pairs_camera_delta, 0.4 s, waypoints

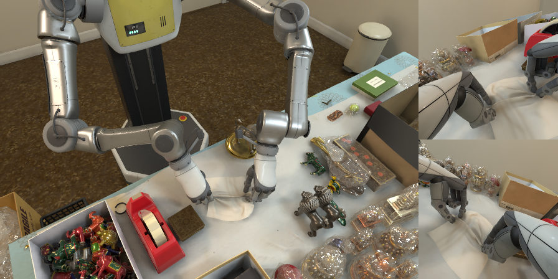R -3 174 839, 26 52 81, 39 71 -59, 0, tips 18 45 133, 18 58 134, 7 49 68, -11 47 60. L 119 169 843, -29 64 71, -17 -77 62, 2, tips 16 -36 133, 17 -63 134, 7 -47 79, -11 -43 70. Camera 768, 0 -64 -76

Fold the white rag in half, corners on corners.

R: position x=+0 y=+3 z=+4 rotation rx=+0.6 ry=-0.7 rz=-0.4 thumb thumb_x=+4 thumb_y=+32 thumb_z=-17 index index_x=+6 index_y=-30 index_z=-17 middle middle_x=+0 middle_y=-1 middle_z=+1 ring ring_x=+0 ring_y=+0 ring_z=+1 | L: position x=-2 y=+0 z=+3 rotation rx=+0.2 ry=-0.1 rz=+0.0 grip=-2 thumb thumb_x=+1 thumb_y=-15 thumb_z=-5 index index_x=+2 index_y=+15 index_z=-5 middle middle_x=+0 middle_y=+0 middle_z=-5 ring ring_x=+0 ring_y=+0 ring_z=-5
